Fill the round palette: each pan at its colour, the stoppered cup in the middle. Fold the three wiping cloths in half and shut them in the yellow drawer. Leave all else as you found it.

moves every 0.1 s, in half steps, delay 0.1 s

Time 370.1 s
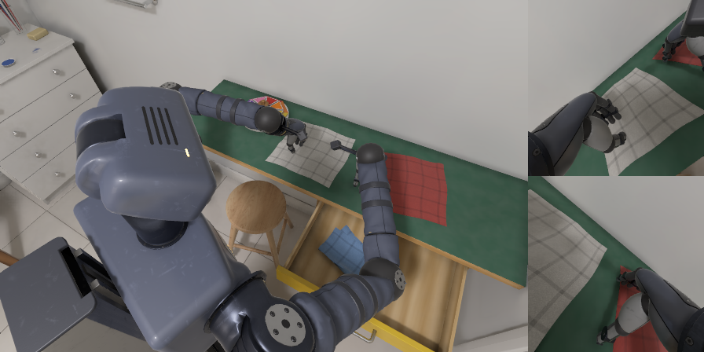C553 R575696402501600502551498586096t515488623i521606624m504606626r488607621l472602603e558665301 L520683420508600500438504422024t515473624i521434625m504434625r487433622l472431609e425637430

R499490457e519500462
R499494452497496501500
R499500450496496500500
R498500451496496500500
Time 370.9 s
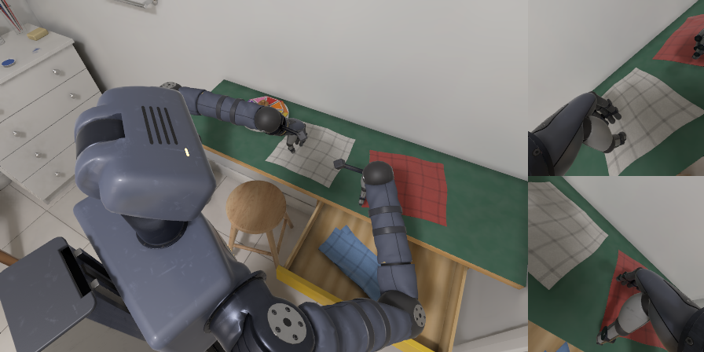C553 R574694382503600499546500589096t515488623i521606624m504606626r488607621l472603603e564667284 L520683420508600500438504422024t515473624i521434625m504434625r487433622l472431609e425637430

R498500451497496501500
R498500451497496501500
R499500450497494501500
R498500451497494501500
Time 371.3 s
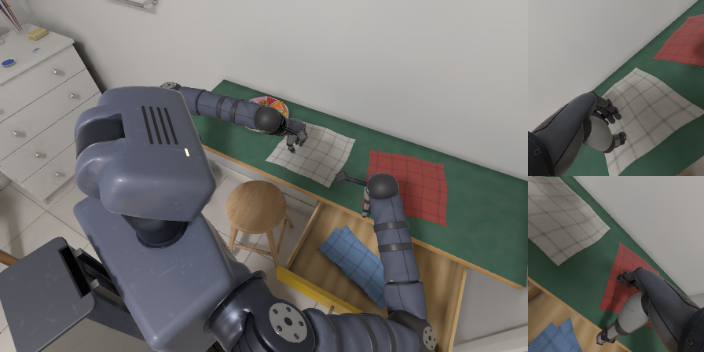C553 R574694372503600497543502590096t515488623i521606624m504606626r488607621l472603603e565668274 L520683420508600500438504422024t515473624i521434625m504434625r487433622l472431609e425637430

R499508461
R500518474498498499500
R500520488
R499516497
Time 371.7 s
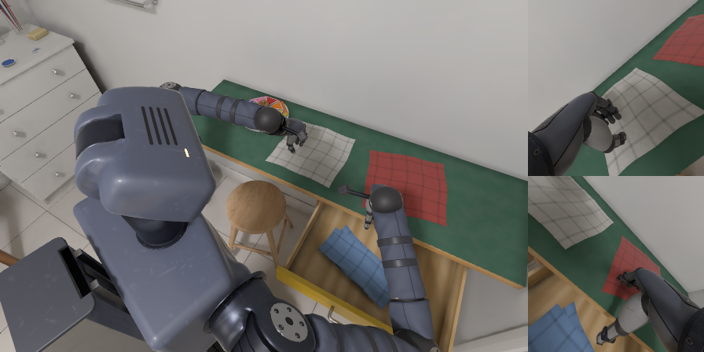C553 R574696364503600496541503591096t515488623i521606624m504606626r488607621l472603603e566668266 L520683420508600500438504422024t515473624i521434625m504434625r487433622l472431609e425637430

R498510499
hold
R500500500
hold
hold
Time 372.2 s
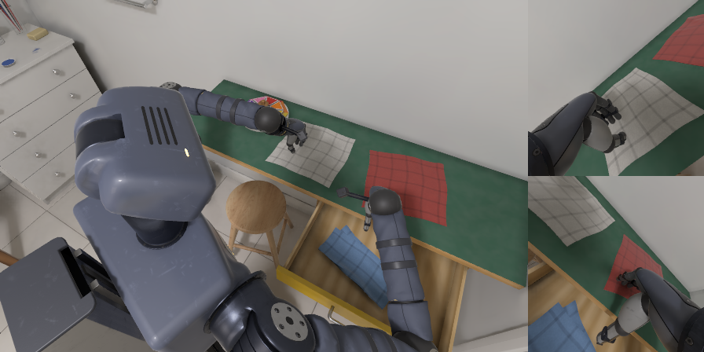C553 R574698363504600496541503591096t515488623i521606624m504607626r488607621l472603603e565669265 L520683420508600500438504422024t515473624i521434625m504434625r487433622l472431609e425637430

R500502500
R500504500
Rm500500499
R500504500
Rm501500500
hold
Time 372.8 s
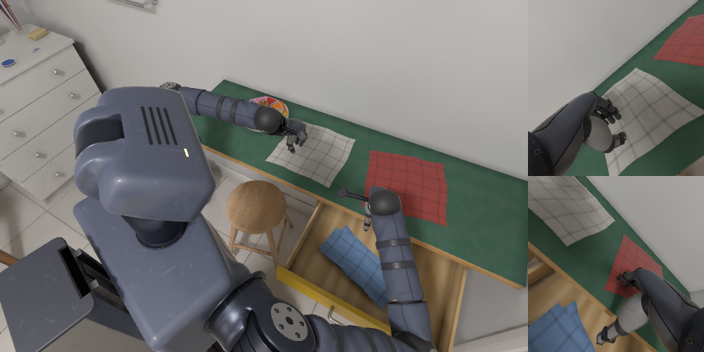C553 R574698363504600496541502591096t515488623i521606624m504606625r488607621l472603603e565669265 L520683420508600500438504422024t515473624i521434625m504434625r487433622l472431609e425637430

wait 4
R497504501497502501500
R493504503
R486504508499504502500
R480502509499506502500m501499501
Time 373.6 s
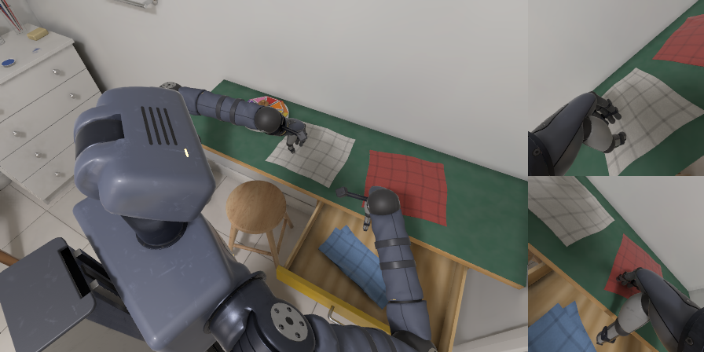C553 R573698363504600495542502591096t515488623i521606624m504607625r488607621l472603603e565669265 L520683420508600500438505422024t515473624i521434625m504434625r487433622l472431609e425637430

R477502509499506502500
R476502511499506502500
R476504511499506502500
R477504509499506502500m502498501
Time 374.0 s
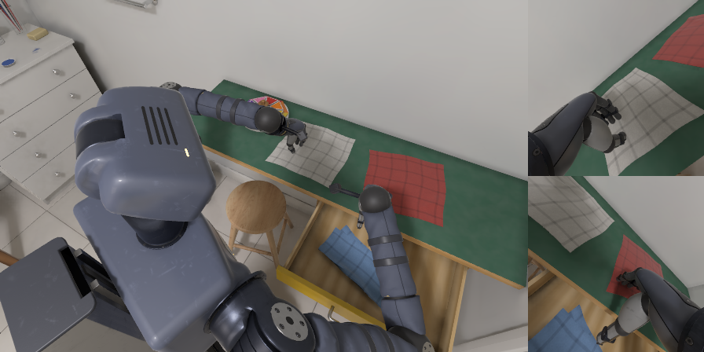C553 R569698365504600496547502588096t515488623i521606624m503607625r488607621l472603603e564671268 L520683420508600500438504422024t515473624i521434625m504434625r487433622l472431609e425637430

R477504509497506501500m503498501
R476504511497506501500
R476504511499506502500
R476504511499504502500
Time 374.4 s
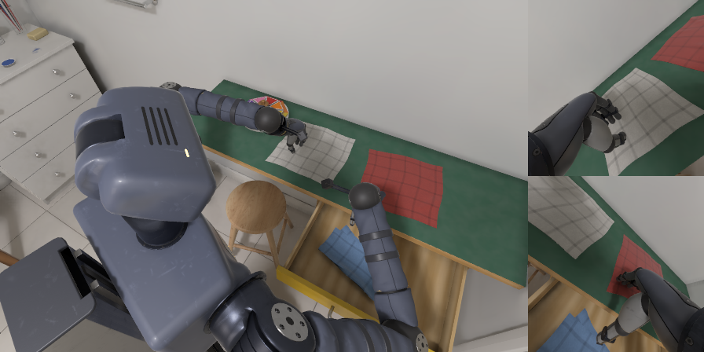C553 R565698367504600495552502586096t515488623i521606624m503608625r488607621l472603603e562672272 L520683420508600500438505422024t515473624i521434625m504434625r487433622l472431609e425637430

R477504509499504502500m503497500
R477502509498506503500
R477502509498506503500m503497500
R476504511499506502500
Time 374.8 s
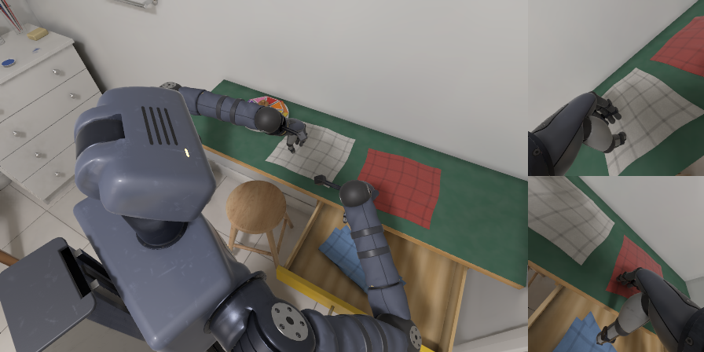C553 R561698369503600495556502583096t515488623i521606624m504607625r488607621l472603603e561674276 L520683420508600500438504422024t515473624i521434625m504434625r487433622l472431609e425637430

R477504509499506502500m502497501
R480504509499504502500
R485504505497502501500
R488504504497502501500m501497501e502498508
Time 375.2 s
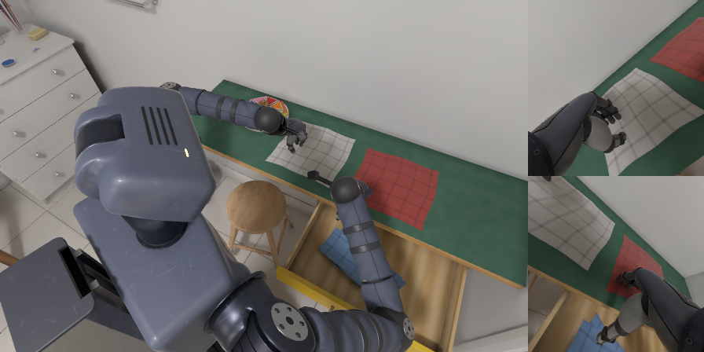C553 R557698371503600495560502580096t515488623i521606624m505607625r488607621l472603603e559675279 L520683420508600500438504422024t515473624i521434625m504434625r487433622l472431609e425637430

hold
hold
hold
R497492501t500514501i500492501m501490500r500491500l500493504 L509500496t500509500i500491500m500491500r500491500l500492500
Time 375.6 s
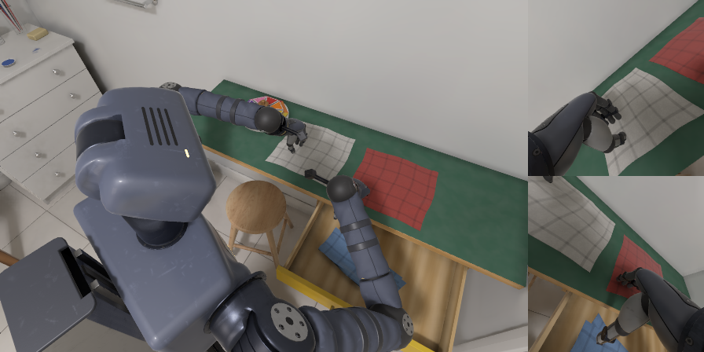C553 R556698372503600495561502579096t515488623i521606624m504607625r488607621l472603603e559675280 L520683420508600500438504422024t515473624i521434625m504434625r487433622l472431609e425637430

R500482500t500516501i500488501m500487500r500488500l500490505 L519502493t500517500i500483500m500483500r500487500l500484500
R516474501501496503500t500508501i500487501m499489500r500488500l500491504 L532504487t500522500i500478500m500478500r500482500l500479499
R535476501501494503500t500504500i500495500r500495500 L542506482r500485500
R548484502502494504500t500503500i500501500m500501500r500494500l500497501 L550506482499500502500r500490500
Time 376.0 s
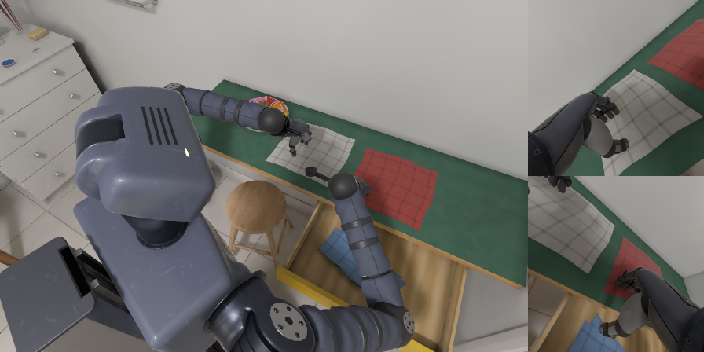C553 R557695372502600495560503580078t515501624i521594625m504595625r488595622l472594608e560673281 L524684419508600499438504422056t515488625i521417625m504417625r487420622l472414609e429638430

R557494503502494504500t500508500i500499500m500501500r500497500l500501500 L551506480
R559498504502492504500t500501500m500497500l500501500 L551504480r500498500
R559498504503492502500t500503500m500498500 L548504481497500501500
R557498503503492502500t500497500i500499500m500497500 L548504481e552498485
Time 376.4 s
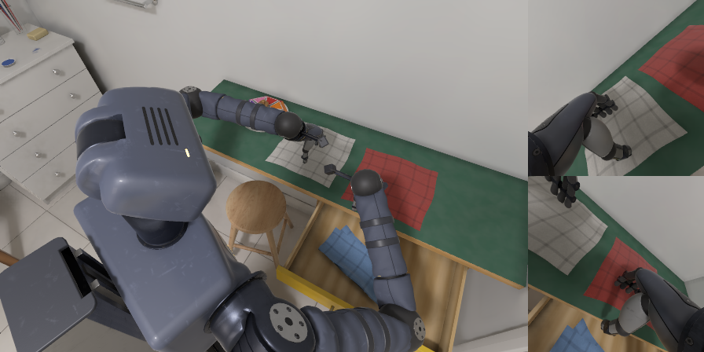C553 R568693373500600496555504583071t515506624i521592626m504593625r488591622l472593608e563670278 L534685414507600499438503422072t515497624i521410625m504410625r487410622l472408608e441640428

R558498501502492504500 L548506481
R560498502502492504500 L551506480500500500500
R559498504503494502500 L549506479
R557498503502494501500 L548506481499500502500
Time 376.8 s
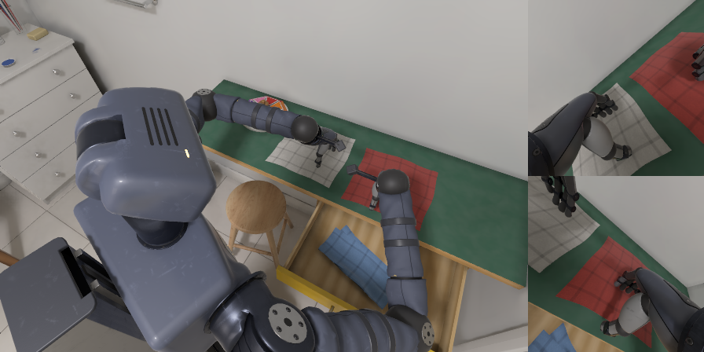C553 R581693374497600497550504586072t515504624i521591626m504591625r488591622l472593608e566667277 L545686410506600497438502422072t515497624i521410625m504410625r487409622l472408608e452640424

R557498503501492503500 L548506481
R559498504502492504500 L550506482
R559498504503492502500 L550506482498500499500
R557498503503492502500 L548510481497500501500e543498473
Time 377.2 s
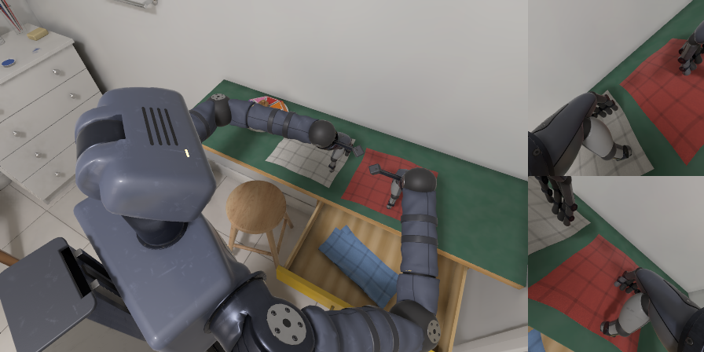C553 R594693375495600498545504589072t515504624i521591626m504591625r488591622l472593608e568664278 L556687406505600497438500422072t515497624i521410625m504410625r487409622l472408608e462641419

R557498503502494504500 L547514482
R557504503501494503500 L546520484499500502500
R557508503 L545526486
R551512502 L541526488
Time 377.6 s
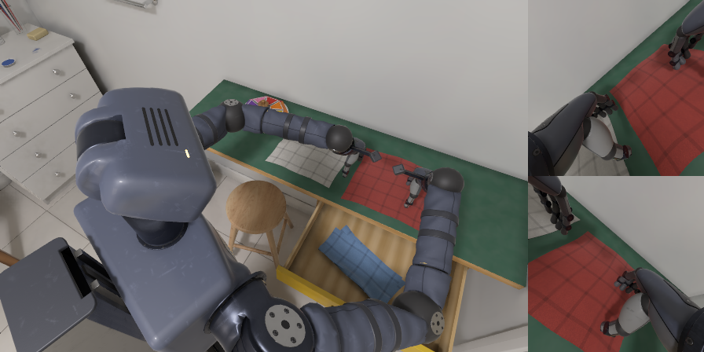C553 R605692375493600499541504591072t515504624i521591626m504591625r488591622l472593608e569660282 L565690403504600495438499422072t515497624i521410625m504410625r487409622l472408608e472641412

R545514500 L534522491498500499500
R533512500 L524516492
R522508499 L516510494
R509502501 L507504497500500500500
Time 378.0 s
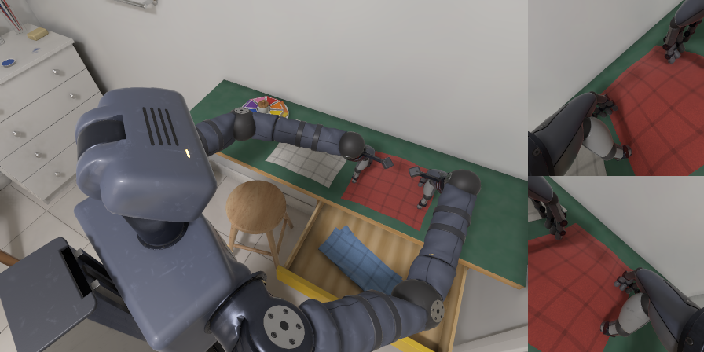C553 R615695375493600499540504592072t515504624i521591626m504591625r488591622l472593608e569657287 L573695400503600494438497422072t515497624i521410625m504410625r487409622l472408608e478643406

L502500501
hold
hold
R500504500 L500502500
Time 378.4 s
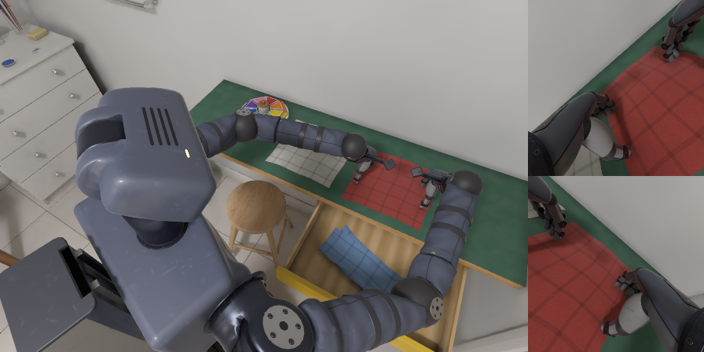C553 R617696376493600499540503592072t515504624i521591626m504591625r488591622l472593608e569656288 L575696400503600494438497422072t515497624i521410625m504410625r487409622l472408608e479644405

R498508499 L500506500
R498510499502498501500 L500508500
R498512499503498499500 L500510500
R498510499 L498508499500498500500
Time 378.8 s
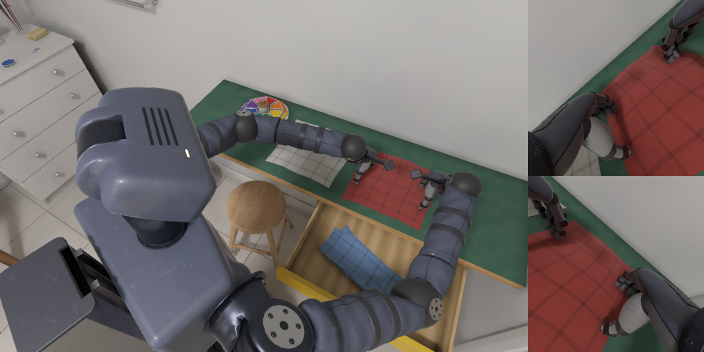C553 R617698376493600500539503592072t515504624i521591626m504591625r488591622l472593608e569657288 L575697400503600494438497422072t515497624i521410625m504410625r487409622l472408608e479644405

R497508498 L498506499
hold
Lm500501500
hold
Rm501499500 L500504500
Rt500505500i500497500m501495500r500496500l500496501 Lt500496500i500506500m500505500r500503500l500507501
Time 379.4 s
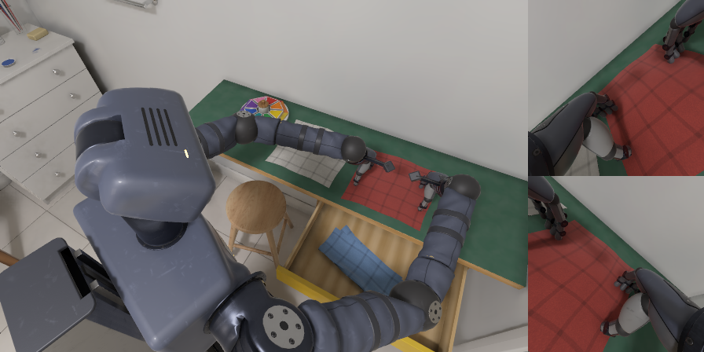C553 R617698375494600501539501592072t515504624i521591626m504591625r488591622l472593608e569658287 L575698400504600494438498421072t515497624i521410625m504409625r487409622l472408608e479645404

Rt500512500i500489500m500488500r500488500l500488501 Lt500488500i500514500m500512500r500511500l500515501
Rt500512500i500489500r500488500l500487501 Li500513501r500511500l500514501
R498506499t500511500i500489500m500500501r500488500l500489500 Lt500489500i500512500m500512500r500512500l500512500
Rt500510500i500488500m500504500r500489500l500490500 L499504497499500502500t500490500m500512500r500512500l500505500
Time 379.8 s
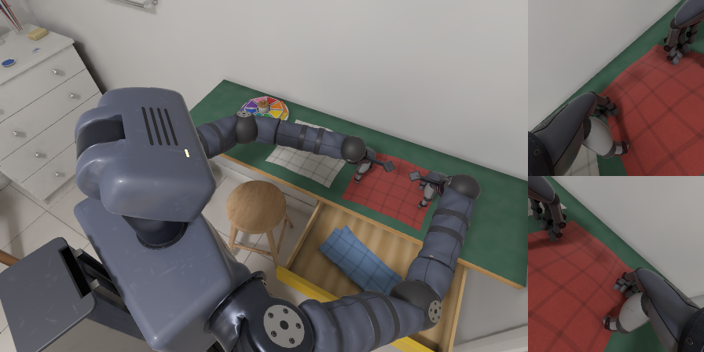C553 R617698376494600501539501592053t515515624i521580626m504585625r488579622l473580609e569658287 L575698400504600494438498421051t515486625i521423626m504416625r487420622l472423609e479645404

Rt500509500i500493500r500495500l500496500 Lt500491500i500506500m500512500r500506500l500504500
Rt500501500i500499500m500495500r500501500l500501500 Lt500501500i500501500m500505500r500504500l500501500
Rt500505499i500497499m500491500r499500500l500501500 Lt500497499i500505500m500501500r500504500l500503500
Rt500508498i500494499m500490500l500499500 Lt500497500i500502500m500504500r500503500l500501500
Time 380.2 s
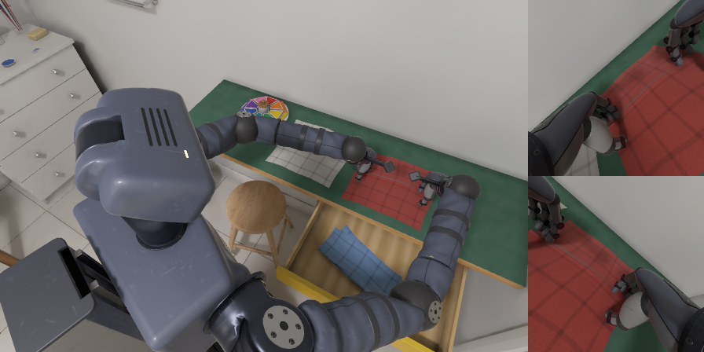C553 R617698375494600501539501592042t515523624i521572626m504587625r488572622l473574609e569658287 L575698400503600495438498421036t515478625i521430625m504425625r487428622l472428609e479645404

Rr500498500 Lm500505500
Rt500506499i500496500m500492500r500497500l500497500 Lt500498500
Rt500504499i500497499m500492499r500497500l500496500 Li500502500m500501500r500503500l500503500
Ri500497499r500497500 Lt500494498i500504499m500502499r500504500l500504500
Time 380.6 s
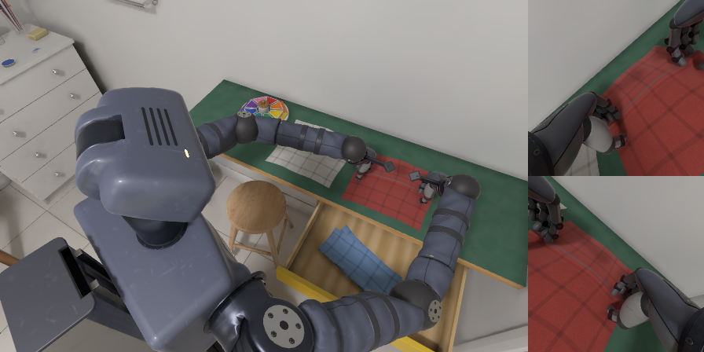C553 R617698376494600501539501592027t516531623i521566625m504580625r487570622l473572609e569658287 L575698400503600495438498421031t515475624i521432625m504426625r487432622l472429609e479645404

Rt500503500i500497500m500494500r500497500l500497500 Lt500497500i500501500
Rt499492502i500504501r501500500l500501500 Lt500494499i500502499
Rr500501500 Lt501492498i499504499m500504499
Rt500496501i500501500m500500501r500499500l500499500 Lt500504501i500497501m500504501r500497500l501497500
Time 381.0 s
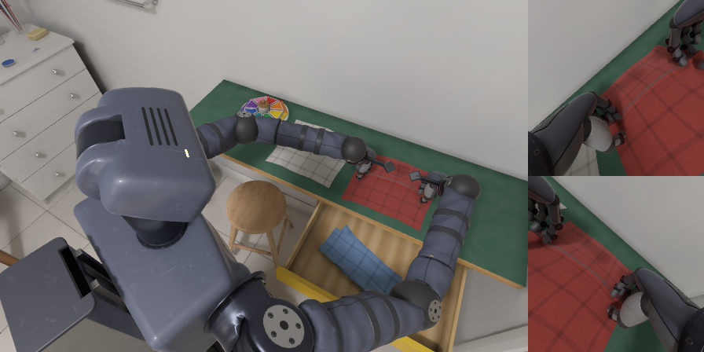C553 R617698376494600501539501592026t515530623i521565625m504576625r488568622l473570609e569658287 L575698400503600494438498421024t515470623i521435625m504426625r487435622l472433609e479645404

R500500500500500500500t501505500i500496500m500499500 L500500500500500500500i500496501m500506501r500496500l501496500
Rt501510498i500494499m500497499r500498500 Lm500507501
Rt501510498i500495499
Rt500507498i500496499m500497499r500498500l500498500 Lm500506499
